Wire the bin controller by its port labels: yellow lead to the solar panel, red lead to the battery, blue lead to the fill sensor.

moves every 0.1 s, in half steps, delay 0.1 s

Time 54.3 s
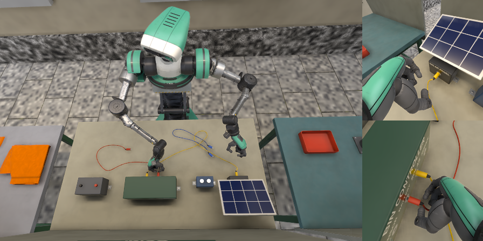C564 R456798305536581453409540499008t517531606i518564608m506544574r490540566l479539559e400735384 L567767323477588459413500549016t517475606i517431608m506456574r490459566l478461560e596741430

Rt500501500i500495500
Rt500501500i501495500
Rt500502500i501495500
R499496499t500503500i500501500
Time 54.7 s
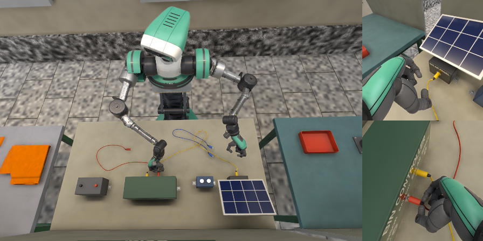C564 R456799305536581453409540499002t518534606i518558608m506544574r490540566l479539559e401735384 L567767323477588459413500549016t517475606i517431608m506456574r490459566l478461560e596741430

R500494497t500503500
R500494494t500503500
R500494494t500503500
Rt500503500
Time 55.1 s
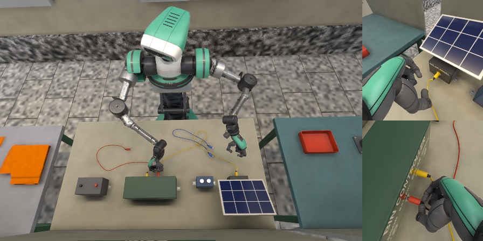C564 R456798305536581453409540499000t518537607i518559608m506544574r490540566l479539559e401735384 L567767323477588459413500549016t517475606i517431608m506456574r490459566l478461560e596741430

R500498494t500504500
Rt500504500
Rt500499499
Rt500500498i500497499m500500498r500500498l500500499
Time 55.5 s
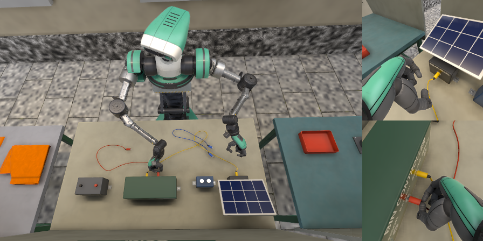C564 R456798305536581453408540499000t518541607i518559607m506544574r490540566l479539559e401735384 L567767323477588459413500549016t517475606i517431608m506456574r490459566l478461560e596741430

R500500492t500501498m500500497r500500497l500500498
R501500487m500500497r500500497l501500497
R501498484m500500497r500500497
R501498482m500500497l500501498
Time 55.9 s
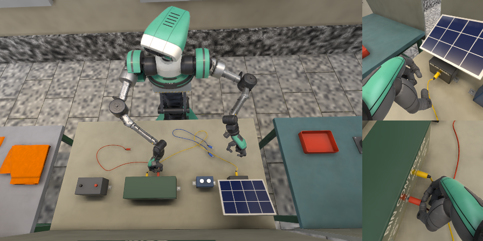C564 R456798305536581453408540499000t518541605i519558606m507544572r490540564l479539557e401735384 L567767323477588459413500549016t517475606i517431608m506456574r490459566l478461560e596741430

R502500483r500501498
R503504494t500502499i500498499m500500498l500501499e504494498
Rt500503499i500497499m500500498r500501498l500501498
Rm500500497r500501498
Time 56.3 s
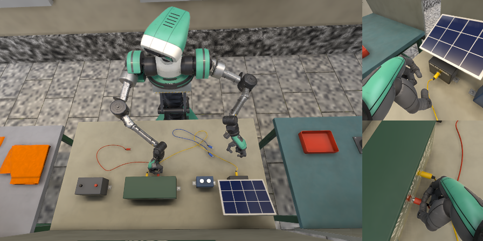C564 R456798302536581453409540499000t518542605i519556606m507544569r490541561l478540555e403734383 L567767323477588459413500549016t517475606i517431608m506456574r490459566l478461560e596741430

Rt501503499i501497499r500501498l500500498
Rt500499502i500500502m499500507r500499506l501498506
Rt500489503i499506502
Rt499486502i498511501m500500503
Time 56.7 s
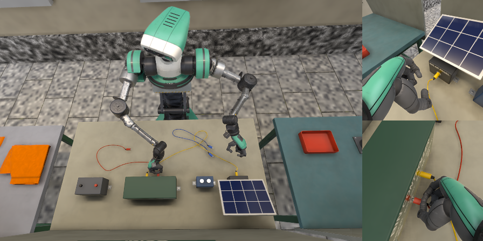C564 R456797303536581453409540499000t518543605i519555607m506544568r490541561l479540555e403734383 L567767323477588459413500549016t517475606i517431608m506456574r490459566l478461560e596741430

Rt499488501i498511500m500500502l500500501
Rt500493501i499508500
Rt500498499i499502500
R501498501i500499500
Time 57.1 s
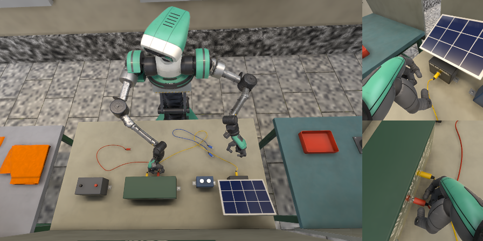C564 R456797303536581453409540499011t517529607i517567608m506543573r490540566l479539560e403734383 L567767323477588459413500549016t517475606i517431608m506456574r490459566l478461560e596741430

R500500506
R499500510
R496502513
R498502514
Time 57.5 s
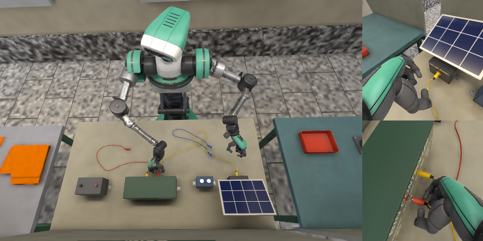C564 R456798304536581453409540499011t517529606i517566608m506543574r490540566l479539560e402734383 L567767323477588459413500549016t517475606i517431608m506456574r490459566l478461560e596741430

R499502513
hold
hold
hold
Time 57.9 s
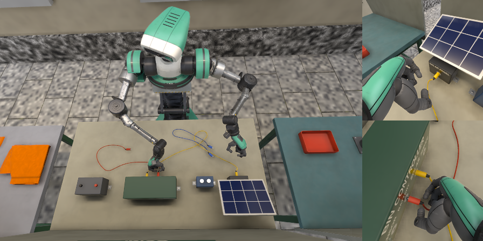C564 R456798306536581453409540499011t517529606i517566608m506543574r490540566l479539560e400734384 L567767323477588459413500549016t517475606i517431608m506456574r490459566l478461560e596741430

R499504499
R499508499t500502500i500497500
Rt500505500i500495500
R500502500
Ri500495500
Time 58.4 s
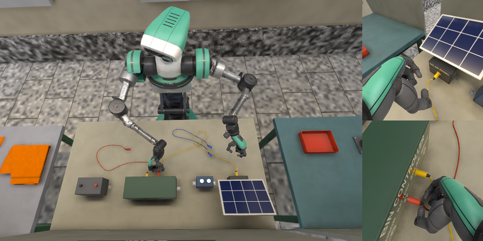C564 R456799306536581453409540499008t517530606i518564608m506543574r490540566l479539560e400735384 L567767323477588459413500549016t517475606i517431608m506456574r490459566l478461560e596741430

Ri500495500
Rt500501500i500495500
Rt500502500i500495500
Rt500503500i501495500
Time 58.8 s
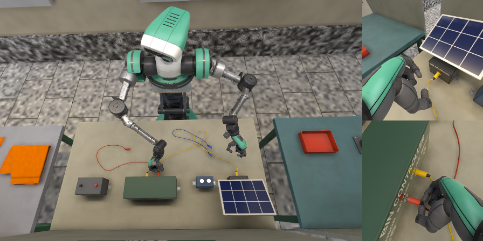C564 R456799306536581453409540499002t517534606i518558608m506543574r490540566l479539560e400735384 L567767323477588459413500549016t517475606i517431608m506456574r490459566l478461560e596741430

Rt500503500i501494499
Rt500503500i500500499
R501498499t500503500
Rt500499499i500499499
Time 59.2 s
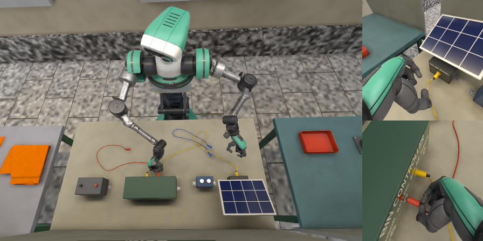C564 R456799306536581453409540499000t517537606i519554608m506543574r490540566l479539560e400735384 L567767323477588459413500549016t517475606i517431608m506456574r490459566l478461560e596741430

Rt501500499i501495499m500500498r500500499l500501499
Ri501496499m500500497r500500497l500500498
Rm500500497l501500497
Ri500498499m500500497r500500497
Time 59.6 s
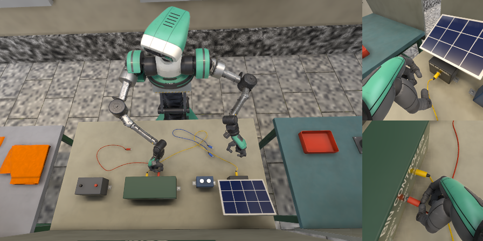C564 R456799306536581453409540499000t518537606i519553607m506543572r490540565l479539559e400735384 L567767323477588459413500549016t517475606i517431608m506456574r490459566l478461560e596741430

Ri500498500l500501498
R500496497m500500498r500501498
R500494497t500501500l500501499
R501490496t500502499i500498499
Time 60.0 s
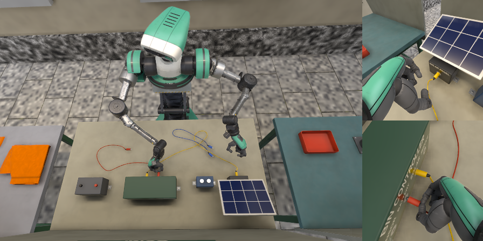C564 R456799306536581453409540499000t518537606i519551607m506543569r490541561l479540556e400735384 L567767323477588459413500549016t517475606i517431608m506456574r490459566l478461560e596741430

R501492493t500503499m500501499r499501499l500500499
Ri500497499m500501498r499501498l500500498
hold
Rm500500498
